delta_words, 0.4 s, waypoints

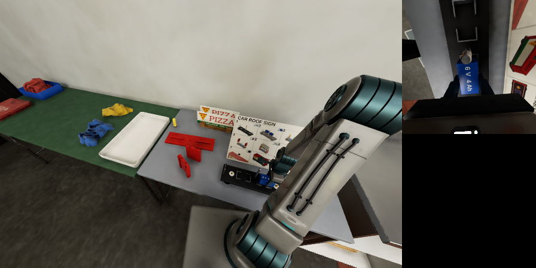R 367 700 317, 0 100 0, 31 0 95, 41. Base. Camera 781, 0 73 69, 100 0 0

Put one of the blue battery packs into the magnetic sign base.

R left 2 down 6 away 6 tipaway 1 ccw 1 tipleft 1 close 10 B500500500
